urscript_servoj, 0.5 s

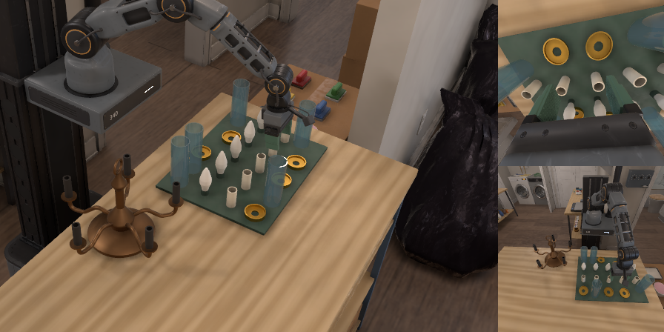R joints -15 53 75 -2 45 13, 624 144 128, 12 1 -99, 6 -100 0, 77. Torso joints 588. Base. Camera 1190 -1239 1259, -33 69 -64, 87 49 9
servoj([-0.2574, 0.9246, 1.3033, -0.0322, 0.7936, 0.2225])
rq_move(46)
set_torso([0.588])
set_base([0.000, 0.000, 0.0000])

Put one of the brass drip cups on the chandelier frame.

servoj([-0.3252, 1.2092, 0.9366, -0.0305, 0.8535, 0.2064])
set_base([0.000, 0.000, 0.0001])
